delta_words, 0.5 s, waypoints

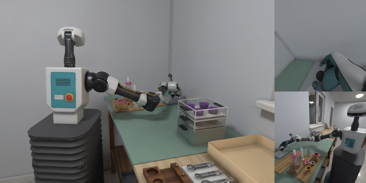R 303 444 1674, -29 57 77, 94 0 35, 34, tips 15 13 125, 15 80 126, 6 44 74, -10 40 66, -22 39 59. Base. Camera 521, 0 25 97, 100 1 0

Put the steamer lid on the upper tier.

R right 1 down 20 ccw 1 close 7t500505499i500493499m500500500r500500500l500500500 B500500500
